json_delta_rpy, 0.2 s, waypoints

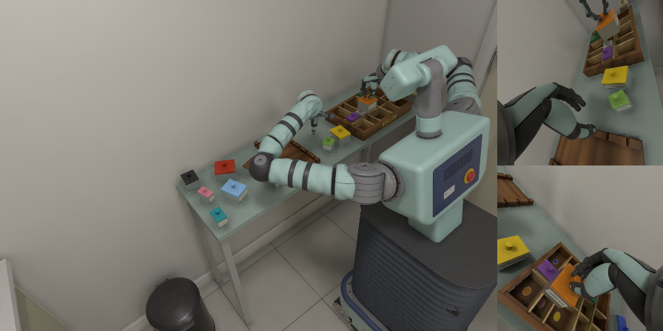R 479 -223 167, -3 0 -100, 100 2 -3, 7, tips 13 30 103, 20 50 105, 5 50 105. L 498 63 141, 0 0 -100, -70 71 0, 36, tips 13 -15 105, 20 -63 105, 6 -63 105. Base. Camera -300 809 978, 65 -35 -68, -57 -81 -13

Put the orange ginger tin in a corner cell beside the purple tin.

{"right": {"position": {"x": -17.4, "y": 29.5, "z": -15.2}, "rotation": {"roll": 0.2, "pitch": 0.0, "yaw": 2.0}, "grip": 0.00, "thumb": {"thumb_x": 1.0, "thumb_y": 9.4, "thumb_z": -3.1}, "index": {"index_x": -1.1, "index_y": -5.8, "index_z": -2.0}, "middle": {"middle_x": -0.2, "middle_y": -4.8, "middle_z": -2.0}}, "left": {"position": {"x": 0.0, "y": -0.1, "z": 0.1}, "thumb": {"thumb_x": -0.2, "thumb_y": 0.3, "thumb_z": 0.0}, "index": {"index_x": 0.0, "index_y": -0.1, "index_z": 0.0}, "middle": {"middle_x": 0.0, "middle_y": -0.1, "middle_z": 0.0}}, "base": {"forward": 0.0, "left": 0.1, "turn_left": 0.0}}
